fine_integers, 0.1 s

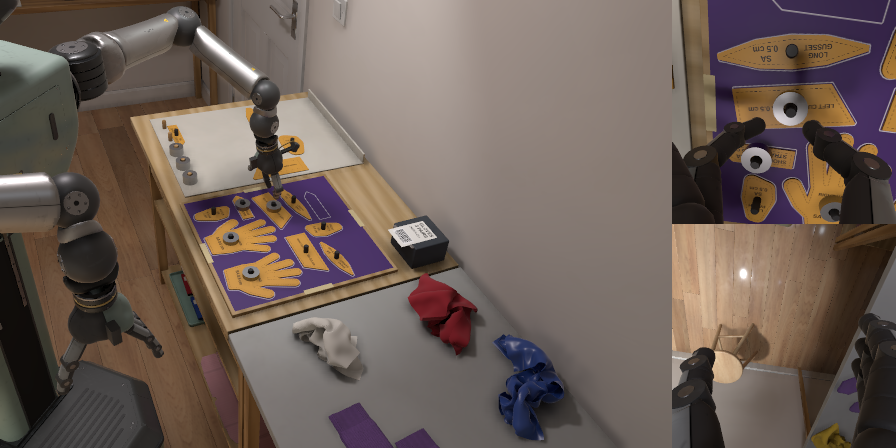R 491 -301 339, 0 0 -100, 50 87 0, 126, tips 0 -75 145, 23 74 147, 0 74 147, -23 74 147. L 409 560 84, 7 14 -99, 74 -67 -4, 34, tips 0 27 145, 23 -103 129, 0 -25 146, -23 -103 129. Base. Camera 973 -829 1197, -20 75 -63, 94 33 10
49075,-30063,33903,-8088,-30321,10,12610,0,-7531,14509,2303,7364,14674,0,7364,14674,-2303,7364,14673,40931,56049,8418,-27781,-12275,-1868,3365,0,2653,14477,2303,-10266,12898,0,-2481,14613,-2303,-10287,12895,0,0,0

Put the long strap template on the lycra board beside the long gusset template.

49081,-30083,33897,-8088,-30333,25,12610,0,-7528,14510,2303,7360,14675,0,7360,14675,-2303,7360,14675,35510,58875,8400,-26642,-14657,-1351,3385,0,2669,14471,2303,-10336,12914,0,-2493,14607,-2303,-10295,12922,1,-2,-3
